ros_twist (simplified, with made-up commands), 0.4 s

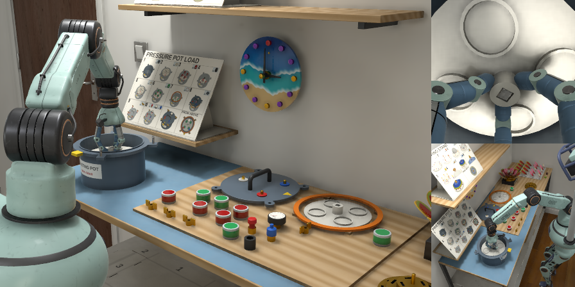R 477 419 108, -1 -1 -100, -2 100 -1, 23, tips 0 -18 146, 19 11 146, -16 9 145. Base. Camera -559 -1017 658, 70 65 -29, 68 -74 0

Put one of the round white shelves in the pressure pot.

twist: {linear: {x: 0.000, y: 0.001, z: -0.137}, angular: {x: 0.00, y: 0.00, z: 0.00}}
gripper: {position: 0.019}
thumb: {thumb_x: 0.000, thumb_y: 0.000, thumb_z: 0.000}
index: {index_x: 0.000, index_y: 0.000, index_z: 0.000}
middle: {middle_x: 0.000, middle_y: 0.000, middle_z: 0.000}
cmd_vel: {linear: {x: 0.000, y: 0.000}, angular: {z: 0.000}}
